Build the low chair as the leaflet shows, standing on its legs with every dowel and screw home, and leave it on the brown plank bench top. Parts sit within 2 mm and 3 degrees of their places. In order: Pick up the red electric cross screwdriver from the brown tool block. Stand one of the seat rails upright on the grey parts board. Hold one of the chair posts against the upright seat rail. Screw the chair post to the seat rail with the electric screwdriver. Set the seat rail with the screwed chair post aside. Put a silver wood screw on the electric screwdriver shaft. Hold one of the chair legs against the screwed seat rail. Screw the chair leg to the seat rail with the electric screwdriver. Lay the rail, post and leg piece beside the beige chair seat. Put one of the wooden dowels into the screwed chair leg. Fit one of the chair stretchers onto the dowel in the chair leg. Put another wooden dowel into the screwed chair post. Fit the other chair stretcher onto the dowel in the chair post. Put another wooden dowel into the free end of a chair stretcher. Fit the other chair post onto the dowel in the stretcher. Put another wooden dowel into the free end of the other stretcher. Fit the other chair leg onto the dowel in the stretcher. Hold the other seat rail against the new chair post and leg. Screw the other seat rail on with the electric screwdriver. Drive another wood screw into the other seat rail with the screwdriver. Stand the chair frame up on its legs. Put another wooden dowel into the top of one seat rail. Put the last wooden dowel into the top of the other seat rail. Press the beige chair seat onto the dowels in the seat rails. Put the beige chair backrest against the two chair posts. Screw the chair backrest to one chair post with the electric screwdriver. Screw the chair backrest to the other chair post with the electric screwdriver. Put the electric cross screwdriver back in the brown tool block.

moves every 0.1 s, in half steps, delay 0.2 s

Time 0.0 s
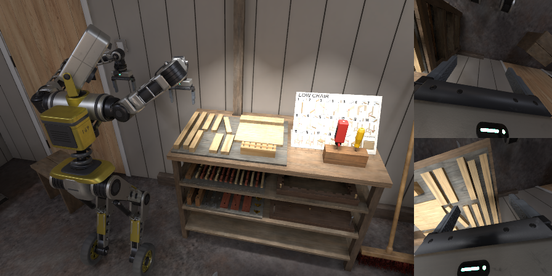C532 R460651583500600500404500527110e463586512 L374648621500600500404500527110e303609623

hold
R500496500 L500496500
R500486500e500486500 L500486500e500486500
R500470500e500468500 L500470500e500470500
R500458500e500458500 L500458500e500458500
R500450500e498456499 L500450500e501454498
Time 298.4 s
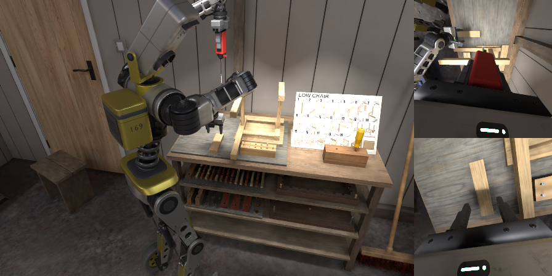C532 R502690560508594533597500475059e530598492 L514583594502600499547500588042e448556580

R500522500e501528496
R500506500
hold
hold
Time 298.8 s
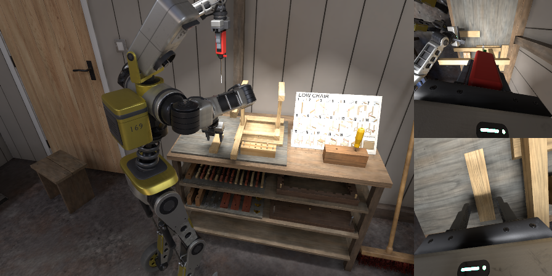C532 R502697560508594533597500475059e530605491 L514583594502600499547500588042e448556580

hold
R500510500
R500522500
R499536502e494536498
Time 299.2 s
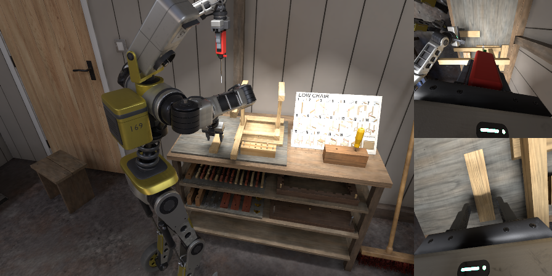C532 R502698560509594533597500475059e530606491 L514583594502600499547500588042e448556580

R501542506e494550492
R502538507
R502530507
R501516506
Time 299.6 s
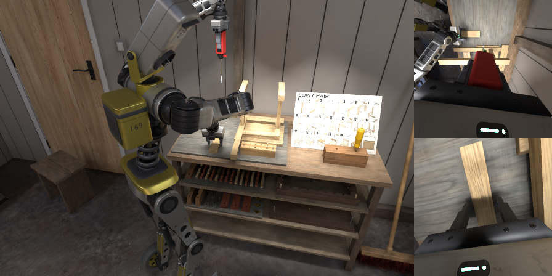C532 R502706561508594533597500475059e528615491 L514583594502600499547500588042e448556580

hold
hold
R500498500500500500460
R500500500500500500460
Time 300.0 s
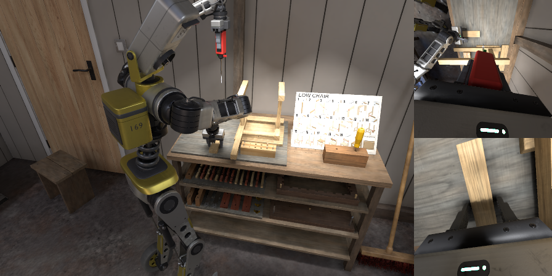C532 R502709561508594533597500475059e527616491 L514583594502600499547500588042e448556580

R500500500500500500460
R500500500500500500490
R500500500500500500490
R500500500500500500490
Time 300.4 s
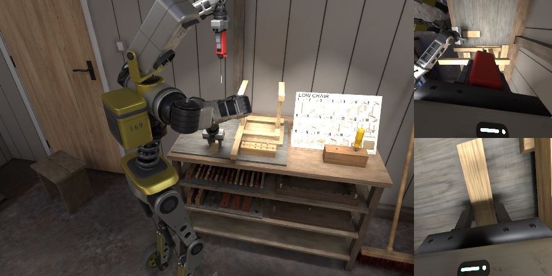C532 R502708561508594533597500475045e527616491 L514583594502600499547500588042e448556580

hold
hold
hold
hold
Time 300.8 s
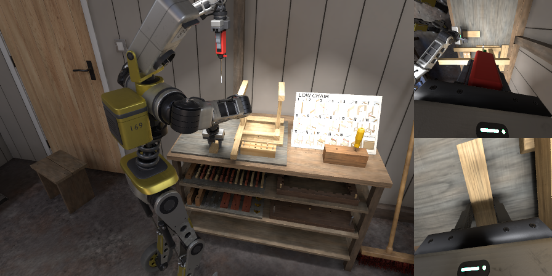C532 R502708561508594533597500475045e527616491 L514583594502600499547500588042e448556580

R500484500
R500466500
R500446500
R500432500503502500500
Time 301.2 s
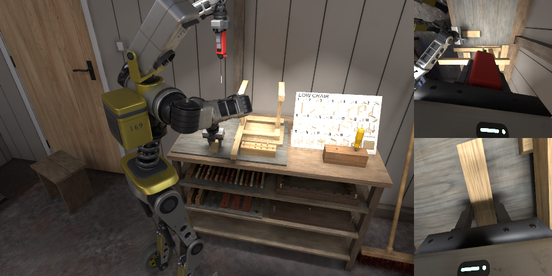C532 R502705561508594533597500475045e528614491 L514583594502600499547500588042e448556580

R502412504506504502500
R506396508507506503500e527434483
R510386510512508504500e528428479
R512382510516512505500e528436469
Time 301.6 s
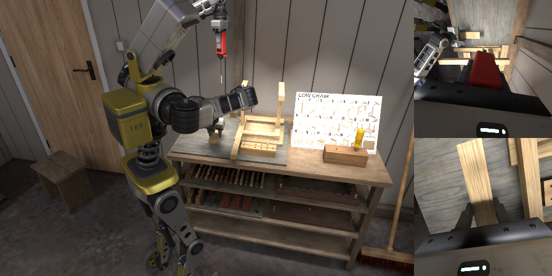C532 R503686562508593536596502472045e534602488 L514583594502600499547500588042e448556580

R517382511519514508500e527442463
R522384510521516509500e526446459
R525384510524518509500e525448453
R531384507526522509500
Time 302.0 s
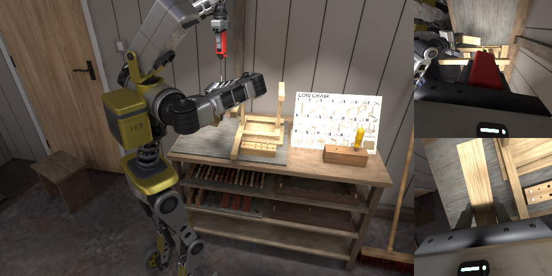C532 R507660565508587548592512463045e540589480 L514583594502600499547500588042e448556580

R536384503526524509500
R541388500526526509500
R548390495526530509500e515464450
R554392490526534509500e512462448
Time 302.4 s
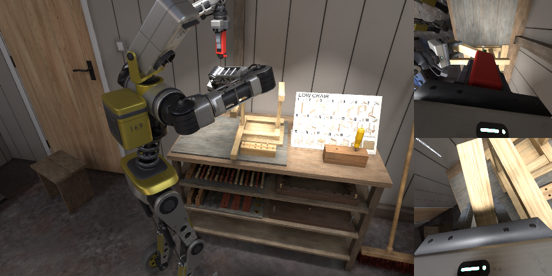C532 R515634565512577563583527451045e544580469 L514583594502600499547500588042e448556580

R565400483525538510500e510472449
R575410474522542510500e510480449
R584424463518548512500e506478451
R589442457513554513500
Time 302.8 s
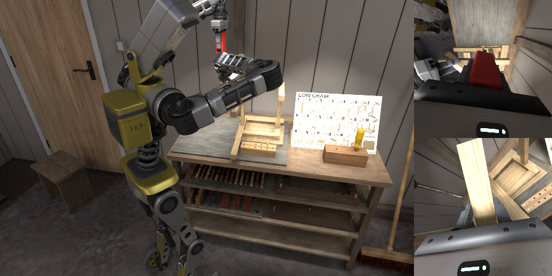C532 R531610560529564571560545434045e547573458 L514583594502600499547500588042e448556580

R596466449506558515500
R599488441498558519500
R600512437488560521500e501494486
R597534435483560525500e500498497
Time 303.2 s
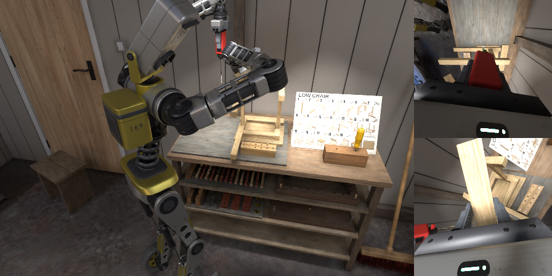C532 R550604550547567558526552419045e548571450 L514583594502600499547500588042e448556580

R591550435477556525500
R586564436470552527500
R580572439466550529500
R575574443466546529500
